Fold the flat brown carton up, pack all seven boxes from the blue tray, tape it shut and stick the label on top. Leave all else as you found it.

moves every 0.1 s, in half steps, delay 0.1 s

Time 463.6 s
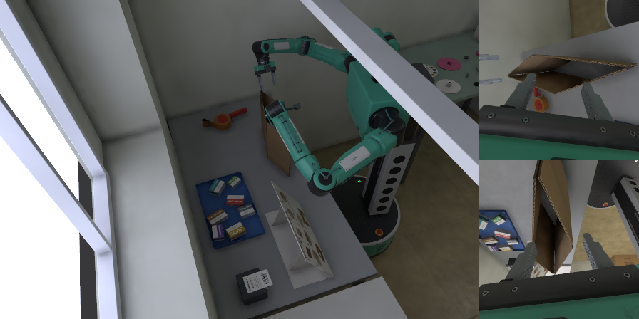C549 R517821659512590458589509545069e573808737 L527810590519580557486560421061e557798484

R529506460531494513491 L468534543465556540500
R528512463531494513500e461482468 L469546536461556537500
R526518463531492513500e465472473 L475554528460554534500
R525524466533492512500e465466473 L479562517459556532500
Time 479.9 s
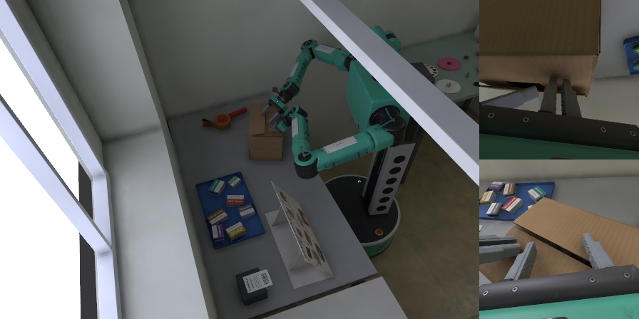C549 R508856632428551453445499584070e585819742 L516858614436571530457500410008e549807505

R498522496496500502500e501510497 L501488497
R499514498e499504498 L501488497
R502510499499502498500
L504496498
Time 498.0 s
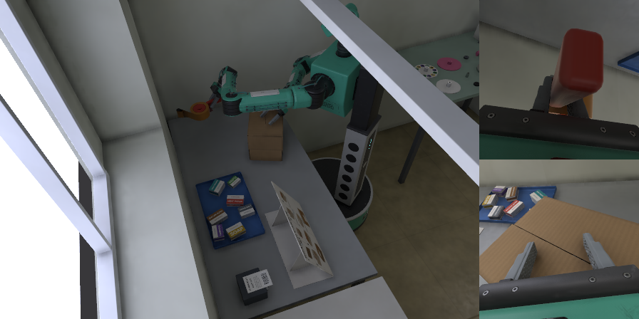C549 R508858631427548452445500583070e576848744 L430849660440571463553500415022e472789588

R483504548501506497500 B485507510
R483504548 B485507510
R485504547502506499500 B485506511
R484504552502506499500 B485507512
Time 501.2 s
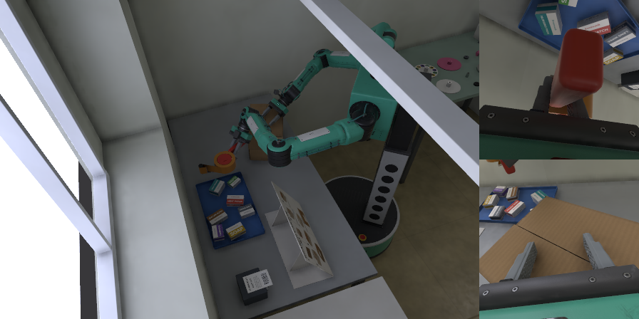C549 R508857631427548451445500583070e604828731 L464849564452571449573500431022e523789505

R488506539501504497500 B489505508
R489506537501504497500 B489505508
R490506534502504499500 B489505508
R491504532502504499500e504486509 B490505507
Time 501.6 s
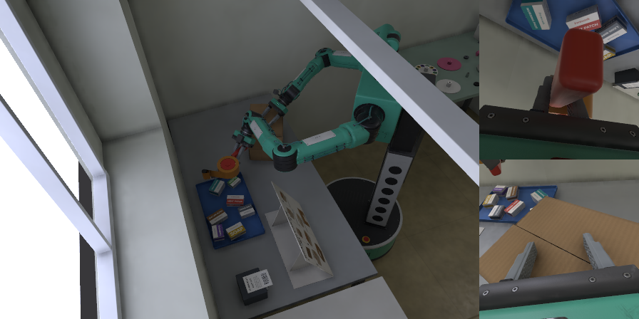C549 R508857631427548452444500583070e607826729 L468849556453571447574500433022e529789498

R490504530e504486509 B491504506
R490504530501504497500e504486509 B492503506
R492506529e503488507 B492503506
R493506526e502490506 B493503505
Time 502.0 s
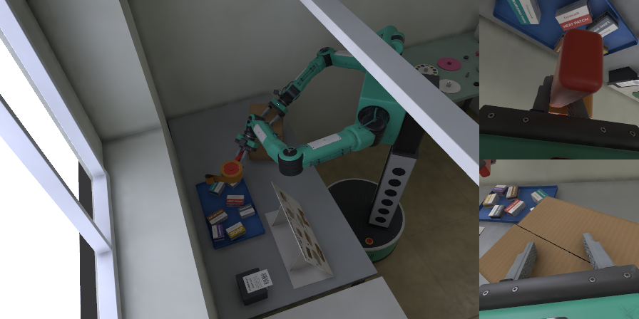C549 R508857631427549452445499583070e608823728 L472849549454571447576500435022e533789493

R494506522499502498500e502492506 B494503505
R493506520e502494504 B494503504
R494506517502502499500e502494504 B494503504
R496504517502504499500e502494504 B495502503
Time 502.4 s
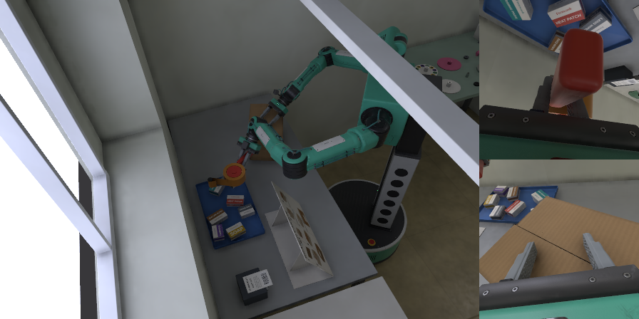C549 R508857631427548451444500583070e610822727 L475849545455571446576500436022e536789490

R499504513 B497502503
R499504513 B497501502
R498506512 B498501502
R499506509 B498501501
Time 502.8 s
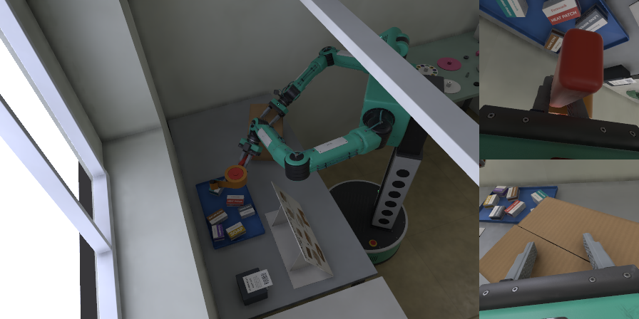C549 R508857631427548452445500583070e611821726 L476849542455571446577500436022e538789488

R500506506
R500506504
hold
hold
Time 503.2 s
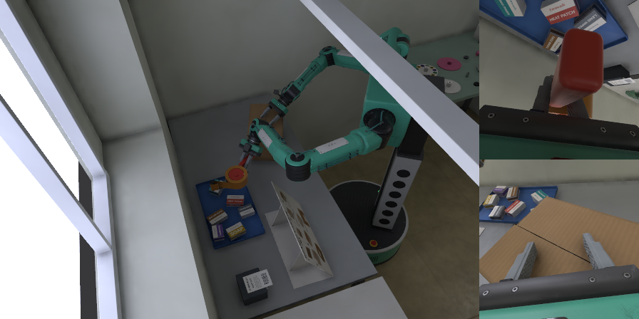C549 R508857631427548452445499583070e611821726 L476849541455571446577500436022e538789488

hold
hold
R503498501500500500500 L540474508488522492500
R501498502 L575454515478544483500
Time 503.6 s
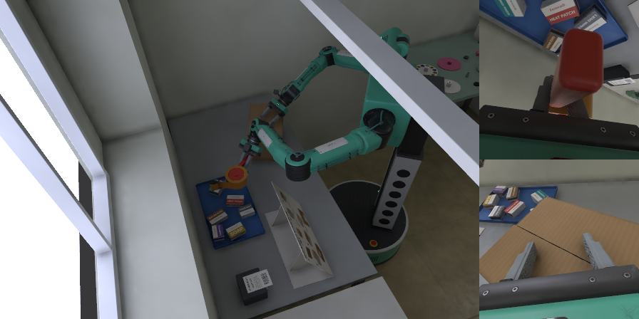C549 R508857631427548451444500583070e611821726 L479848542454571446574497432022e539788487

L589442518474554478500
R503504503501502497500 L584446516471554477500e516464476
L573452516469554478500e514462481
L565454517469554478500e513464484
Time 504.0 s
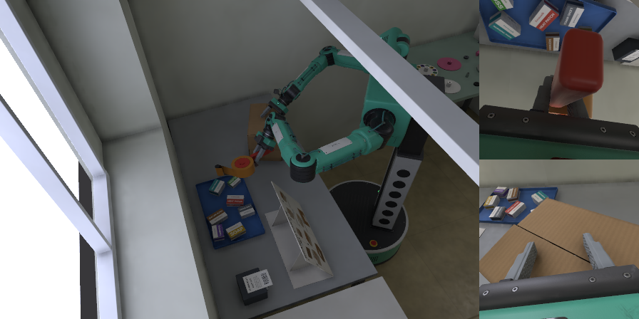C549 R508857631427548452445500583070e611821726 L495837545445569454540473412022e543781480

L554454517468554480500e512466487
L546452518469554482500e511466491
L537450522467552483500e507464497
L529448525467552483500e506466500
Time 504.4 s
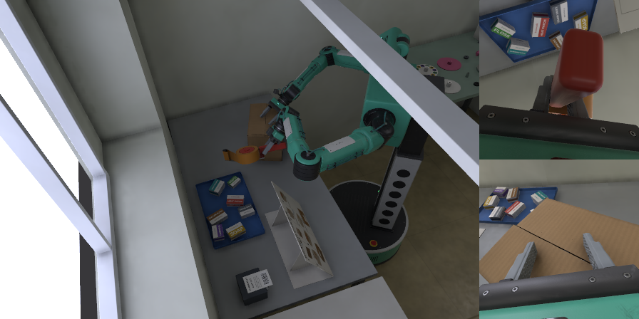C549 R508857631427548452445500583070e611821726 L505829548439569462499451413022e546774478

L520446528466552486500e505462502
L512446534467552488500e503462507
L504444542465552488500e499460518
L501444549465552488500e495462526
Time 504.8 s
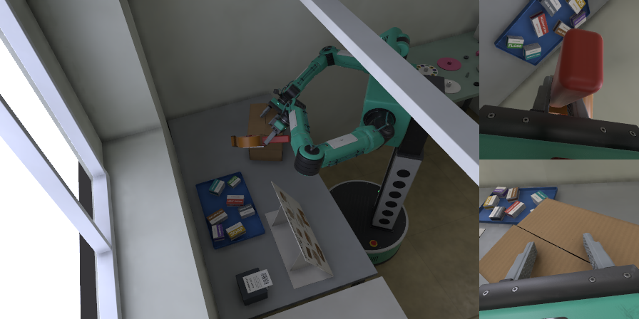C549 R508857631427548452445500583070e611821726 L507818555434569470462434435022e547766479

L495442556466552490500e496458532
L490442565467552492500e493456537
L486442572465550493500e487458548
L484444584463552493500e485458558
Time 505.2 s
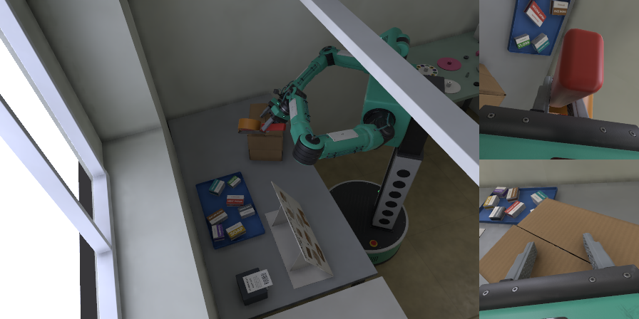C549 R508857631427548452445500583070e611821726 L505807568430568479437427472022e546757487

L484446593463552493500e486458566
L482446600465552495500e489456574
L483448608466552496500e488460583
L484448619464552497500e487462591
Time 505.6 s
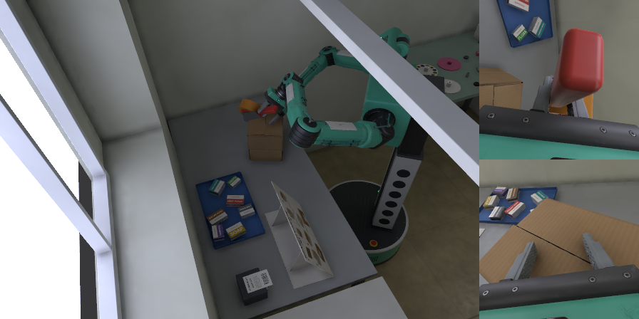C549 R508857631427548452445500583070e611821726 L502797589428568487431430517022e544748503

L489454627464552497500e489468601
L493456637464552497500e492472609
L496460644463552500500e496478618
L500462649463552500500e502484622
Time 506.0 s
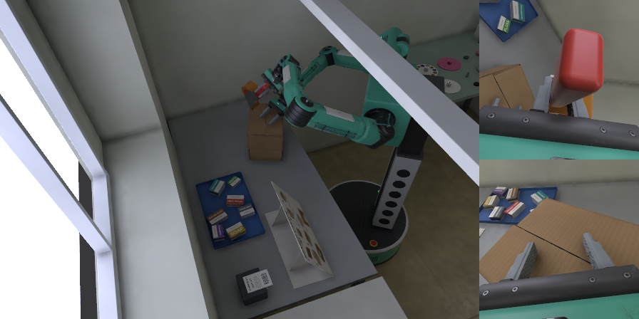C549 R508857632427548452445500583070e611821726 L500789616428569495442443559022e542742525

L507466657463552500500e508492631
L513472661464552502500e516496636
L519478663464552502500e523506637
L526482666464552502500e534514642
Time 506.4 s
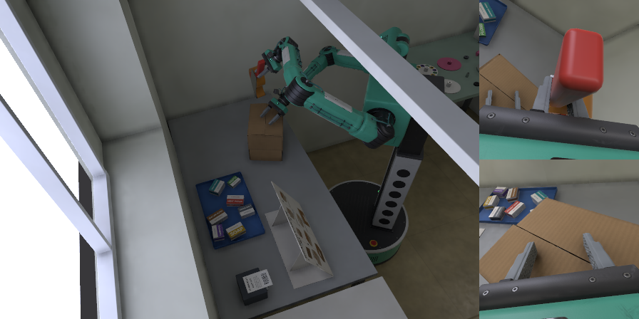C549 R508857632427548452445500583070e611821726 L502784649428569503470465589022e546740554

L533490666467552503500e541524643
L537502655468550502500e547534636
L533532623474540504500e537544608
L526564585482528503500e521552578
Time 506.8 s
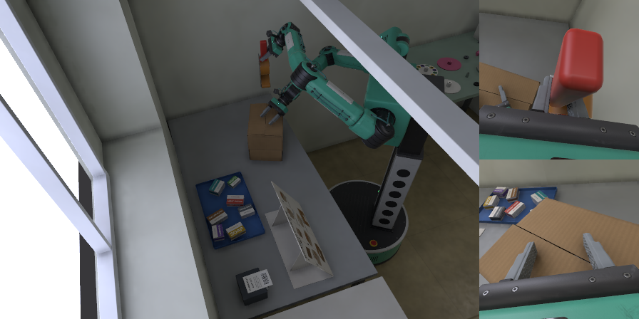C549 R508857632427548452445500583070e611821726 L510785681430571510503488599022e556746581

L511594539492514501500e497552536
L502614506e480554515
L498618490e476552503
L502608488500500500500e479550502
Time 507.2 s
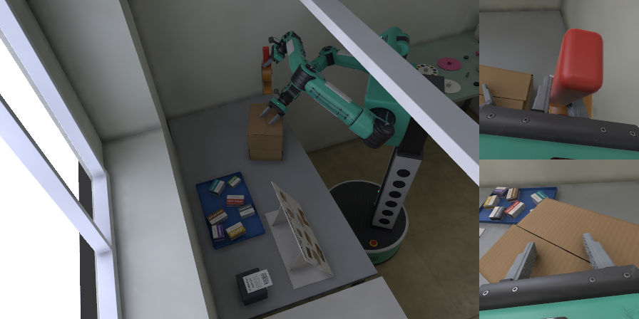C549 R508857632427548452445500583070e610821726 L511807686430570512509492599022e554756586

L504594488e483544500
L504576488e485540500
L500542489e490524497
Le496512502
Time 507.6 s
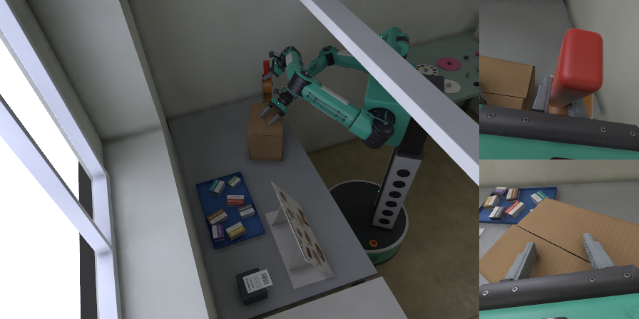C549 R508857632427548452445500583070e611821726 L511824685430570512510493599022e551763587

L502496495
hold
R501508497 L502496495502500499500
R501520497 L498498479504500498500
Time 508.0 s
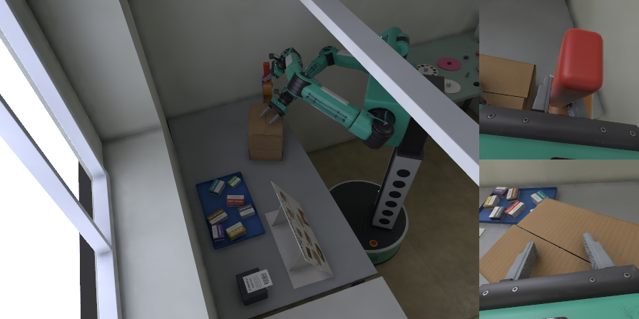C549 R508857632427548452445500583070e611821726 L511824684430571512509492599022e550763586

R501532497502502495500 L496502463
R501530497 L494502453504498500500
L495502455e485490467
L495502472
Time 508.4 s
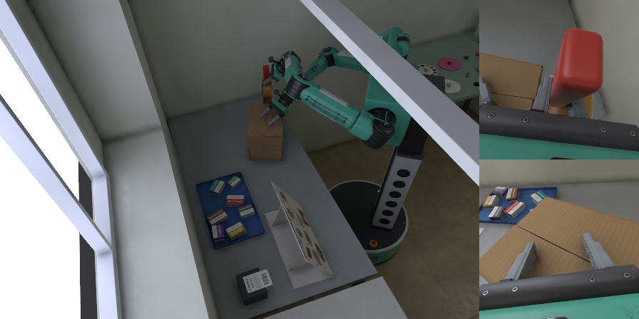C549 R508858631426547452445499584070e611823725 L510825677430570515509488599022e546761578

hold
L498500490
hold
L498494490
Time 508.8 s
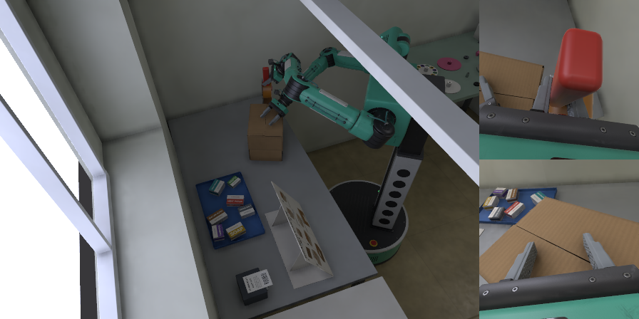C549 R508858632426546452445499584070e611823725 L510825676431570516509486599022e545760577

L498474490
L498452490
L498442490
L498440490
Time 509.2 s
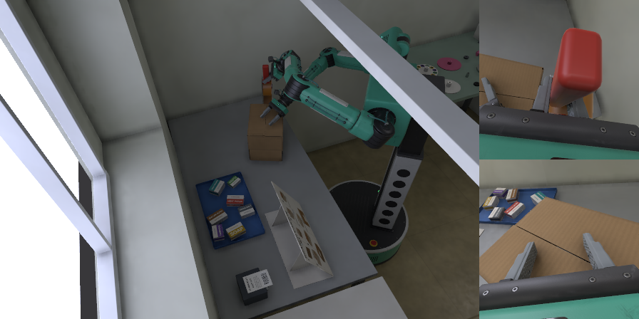C549 R508858632426546452445499584070e611823725 L510818676431570516509486599022e546757576

L497448486
L496456484e512478502
L497474482e507482497
L498488484
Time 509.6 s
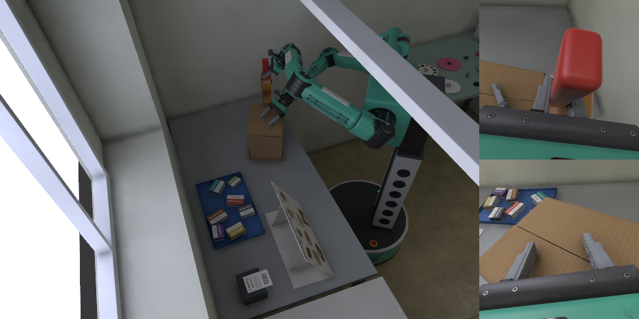C549 R508858631426546452445499584070e611823725 L509810674430571513508490599022e548753574

L498500484
R500528500 L498510486
L501510491
hold
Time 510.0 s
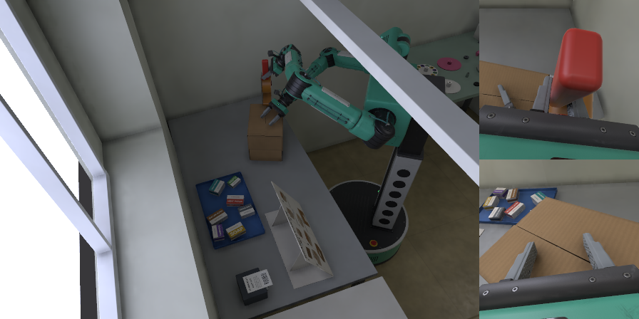C549 R508858631426547452445499584070e611823725 L509811671430570513508490599022e547752572

hold
hold
L498504486
L498504473
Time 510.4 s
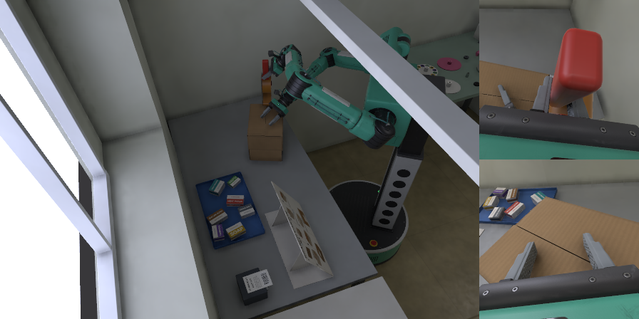C549 R508858631426546452445499584070e611823725 L509811671430570513508490599022e546752572

L495504467
R504526500505502491486 L496506469
R526516505507502486500 L497506471501500497500
R549506510511504480460 L498506468
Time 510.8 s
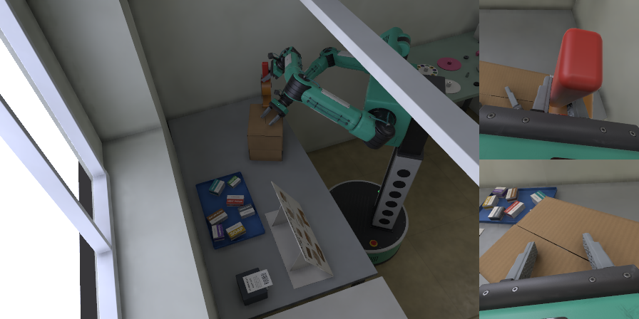C549 R510858632427549453445499584056e611822726 L509811665430570514509489599022e544751566

R561504512514504477470 L498506464504500498500
R559508508514504477485 L498506458506500498500e489494461
R548518506513504480500 L498506447507500497500
R536528503510502483500 L498506436510498498500
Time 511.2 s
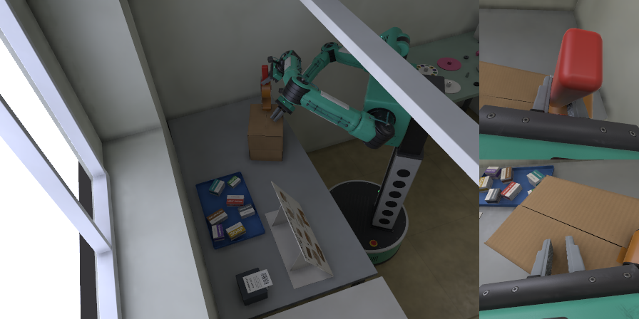C549 R521858634433562459448500585020e613816729 L508811657430570517509485599022e542749557

R520530501 L494508412518498497500
R507530501 L491510387524500497500
R500530500 L489514373529500497500e482518343
L488516369529498497500e494526341
